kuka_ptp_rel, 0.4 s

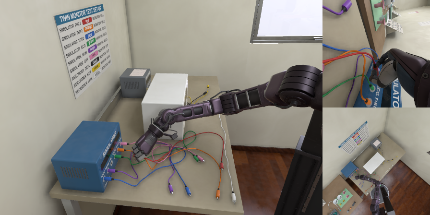R joints -38 44 49 88 -97 39 94, 299 -613 72, 32 -57 -75, 90 43 6, 3, tips 17 28 90, 15 48 92, 6 38 53, -9 37 46, -19 36 43. Torso joints 713. Base. Camera 735 -110 666, -67 -56 -49, -62 78 -4

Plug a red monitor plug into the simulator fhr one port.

PTP_REL {A1 15.47, A2 3.76, A3 -8.01, A4 -19.10, A5 10.53, A6 0.35, A7 -22.93}
GRIP(0.0)
